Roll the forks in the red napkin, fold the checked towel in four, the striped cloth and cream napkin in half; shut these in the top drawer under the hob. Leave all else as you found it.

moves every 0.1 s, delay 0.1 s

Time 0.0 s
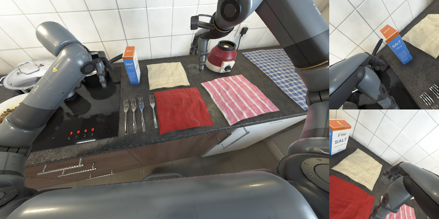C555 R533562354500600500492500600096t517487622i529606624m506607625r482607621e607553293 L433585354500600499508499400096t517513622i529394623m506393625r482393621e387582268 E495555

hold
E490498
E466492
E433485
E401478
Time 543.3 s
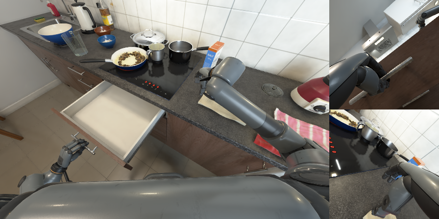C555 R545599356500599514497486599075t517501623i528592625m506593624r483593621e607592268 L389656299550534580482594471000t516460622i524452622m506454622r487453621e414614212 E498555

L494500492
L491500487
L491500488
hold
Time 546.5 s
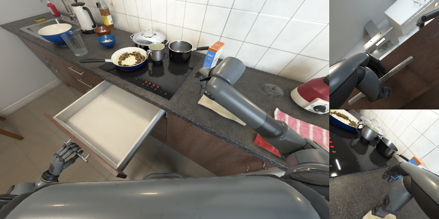C555 R545600356500599514497486599075t517501623i528592625m506593624r483593621e607592268 L384656290550534580482594471031t517479623i526430625m506432624r485428621e411611210 E498555

Lr500499500
Li500499500
hold
L497498494t500501500i500498500m500499500r500499500
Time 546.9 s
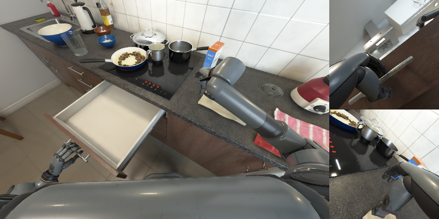C555 R545600356500599514497486599075t517501623i528592625m506593624r483593621e607592268 L384656290550534580482594471035t517479623i526428624m506427625r485427621e411611210 E498555

L491495485
L487492479t500502500i500498500m500498500r500498500
L486491476
L489494481
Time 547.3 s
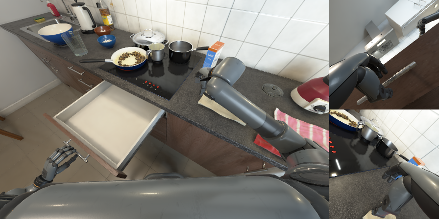C555 R545600356500599514497486599075t517501623i528592625m506593624r483593621e607592268 L379654283550534580482594471038t517481623i526425624m506426625r485425621e410610208 E498555

L495497492
hold
hold
hold
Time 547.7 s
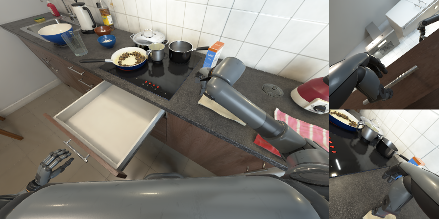C555 R545600356500599514497486599075t517501623i528592625m506593624r483593621e607592268 L377653280550534580482594471039t517481623i526425624m506425625r485425621e409609206 E498555

hold
hold
hold
hold
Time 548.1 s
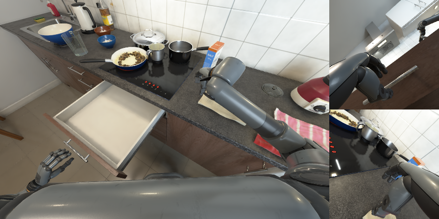C555 R545600356500599514497486599075t517501623i528592625m506593624r483593621e607592268 L377653280550534580482594471039t517481623i526425624m506425625r485425621e409609206 E498555

R500498500 L500497500
R500492500e499493500 L500491500e498491499
R500484500e500484500 L500484500e498482500
R500477500e500478501 L500478500e499478500
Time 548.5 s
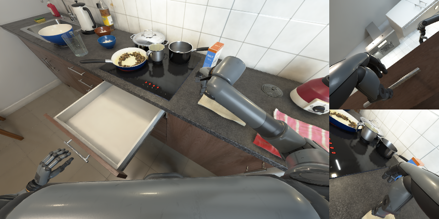C555 R545599356500599514497486599075t517501623i528592625m506593624r483593621e607593268 L377652280550534580482594471039t517481623i526425624m506425625r485425621e409609206 E498555

R500474499e500477502 L500474500e501478497
R500475500e500478502 L500475500e501479497
R500478500e500480501 L500478499e501480499
R500480500e500480500 L500481499e500480501
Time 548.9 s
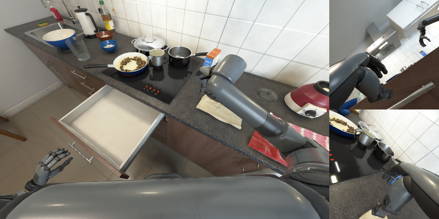C555 R545598356500599514497486599075t517501623i528592625m506593624r483593621e607592269 L377651280550534580482594471039t517481623i526425624m506425625r485425621e409609205 E498555

R500480500e500480500 L500481500e499479501
R500482500e500480499 L500481500e499480501
R500486500e500482497 L500486500e498481505
Re500489497 L501494500e498489505
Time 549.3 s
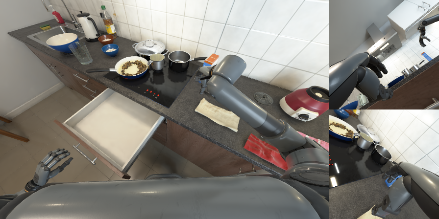C555 R545598356500599514497486599075t517501623i528592625m506593624r483593621e607592269 L377651280550534580482594471039t517481623i526425624m506425625r485425621e409609205 E498555

hold
hold
hold
hold
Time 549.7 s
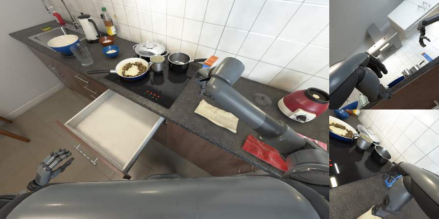C555 R545600356500599514497486599075t517501623i528592625m506593624r483593621e607592268 L377653280550534580482594471039t517481623i526425624m506425625r485425621e408608206 E498555

R498502500 L501487505496500503500t500503500i500498500m500497500r500498500
R496505500499500500500t500499500r500501500 L503476511492501506500
R496506500 L506475514490501507500t500505500i500495500m500495500r500496500
R497507500499500500500t500499500i500501500m500501500 L507479517490500507500t500502500i500498500m500498500r500498500
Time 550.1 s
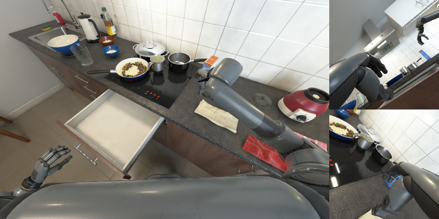C555 R544601356500599513497487599075t517501623i528592625m506593624r483593621e607592269 L378647283548543576476590463044t517484623i526423624m506423625r485423621e410606201 E498555

R496507500499500500500 L508484520490500507500t500504500i500496500m500497500r500496500
R495506500499500500500t500499500i500501500 L509488522491500506500t500502500i500498500
R495506501498500500500 L511491525492500505500t500503500i500497500m500497500r500497500e493491494
R496507501i500501500r500501500 L512492528492500505500e490491496
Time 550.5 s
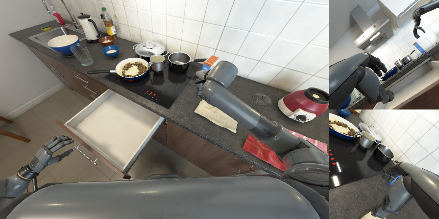C555 R542604356500599511497489599077t517500623i528593625m506594624r483593621e606593269 L382641292544559568468581451051t517487623i527419624m506419625r484419621e409602194 E498555

R496507500499500500500 L514493530492500506500t500503500i500497500m500497500r500497500e490492499
R496506500499500500500m500501500r500501500 L516493531492499506500m500498500r500498500e489492502
R496506500 L518493531492499505500t500503500i500497500m500497500r500497500
R495507500499500500500t500499500i500501500m500501500r500501500 L520494530491499505500
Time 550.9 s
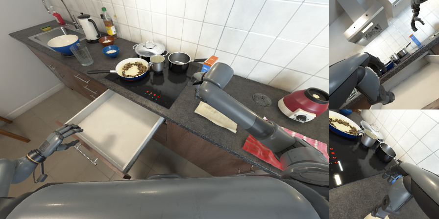C555 R541607357500600509498491600078t517499623i528594625m506594624r483594621e604594270 L388639305538571560462571441057t517490623i527417625m506416625r484416621e404598194 E498555

R495507500 L522494530490498506500t500503500i500497500m500497500r500497500
R496506500499500500500m500501500 L523493530489496506500i500498500
R496507500498500500500 L525493530488494506500t500504500i500497500m500497500r500497500e466468510
R496507500r500501500 L526494530489494506500t500502500e459458518
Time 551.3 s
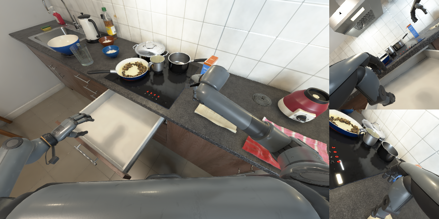C555 R539610357500600508498492600080t516498623i528595625m506595624r483595621e603595271 L398637318529582549459557429063t517493623i527414625m506413625r484413621e396592196 E498555

R497505500 L522495525491495505500t500504500i500496500m500496500r500496500e461455525
R497504500499500500500 L517496520493496504500e469459527
R497504500 L515496518494497504500m500498500e479472526
R497504500t500499500i500501500m500501500 L518495519493497504500t500503500i500498500m500498500r500497500e494504520
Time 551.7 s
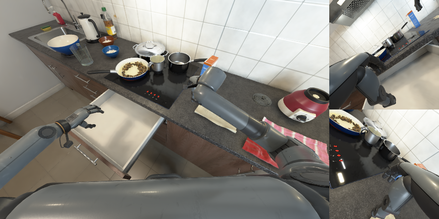C555 R537613356500600506498494600080t516498623i528595625m506595624r483596621e602596271 L406635328520590538460543419070t516497624i528410625m506410625r484410621e380574206 E498555

R497505500499499500500 L523494524492496504500i500498500m500498500r500498500
R496506500 L525493527491493505500t500503500i500497500m500497500r500498500
R496506501499500500500 L527492528491491504500i500498500m500498500
R496506501i500501500m500501500r500501500 L530492525491489502500t501502500i500498500m500498500r500498500
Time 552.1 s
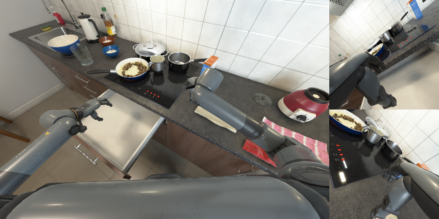C555 R535615357500600505497495600082t516497623i528596625m506596624r483596621e601596272 L416633338512595527465530411076t516500624i528407625m506407625r483407621e381584216 E498555

R496507500499500500500 L534491522492489502500
R496507500498500500500t500499500 L537490519493489502500t500502500i500498500m500498500r500498500
R496506500 L539489515493489502500
R496506500499500500500r500501500 L541489513492489501500t500502500i500498500m500498500r500498500
